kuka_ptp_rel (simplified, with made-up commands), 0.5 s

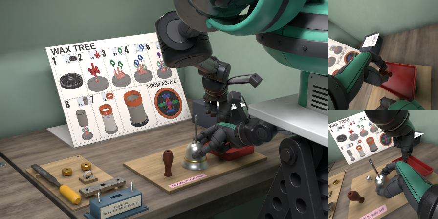R joints -13 -2 -15 90 -19 -17 80, 452 -43 51, 46 65 -61, 82 -57 1, 42, tips 16 18 124, 24 75 126, 8 77 125, -10 43 56, -22 42 51. L joints 58 -10 -93 39 55 -32 17, 508 -169 65, 1 1 -100, -71 71 0, 20, tips 15 -29 125, 24 -62 125, 7 -66 126, -10 -43 56, -22 -42 51. Torso joints 461. Base. Camera -596 724 602, 80 -51 -32, -54 -84 0

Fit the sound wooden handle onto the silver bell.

R: GRIP(26.9)
L: GRIP(30.2)
L: SET_thumb({thumb_x 0.0, thumb_y 4.8, thumb_z 0.0})
L: SET_index({index_x 0.0, index_y -5.2, index_z 0.0})
L: SET_middle({middle_x 0.0, middle_y -4.0, middle_z -0.2})
L: SET_ring({ring_x 0.5, ring_y 2.4, ring_z 5.9})
L: SET_little({little_x -0.1, little_y 2.3, little_z 4.3})
